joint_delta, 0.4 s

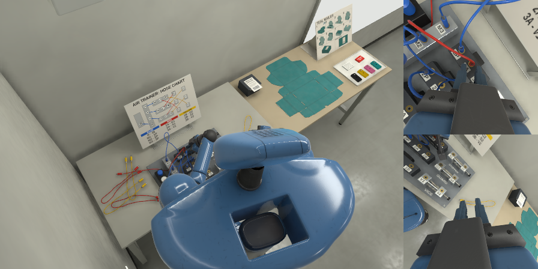R joints 31 -2 142 37 -109 -82, 434 -279 255, 60 30 -74, 79 -37 50, 22. L joints -34 23 77 -33 -101 89, 545 45 74, 26 48 -84, 88 -48 0, 22. Torso joints 701. Base. Camera -262 286 1586, 49 -20 -85, -32 -95 4

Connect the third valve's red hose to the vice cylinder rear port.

L491506632555405433500 B500500500
